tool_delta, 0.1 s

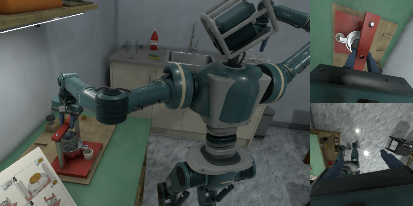R 543 242 1101, 0 100 0, 97 0 25, 110. L -329 535 716, -16 99 2, -98 -16 10, 32. Base. Camera 1533, 4 49 87, 100 -8 0

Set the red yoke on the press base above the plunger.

R500501500 L500499501500500500488 B500500500
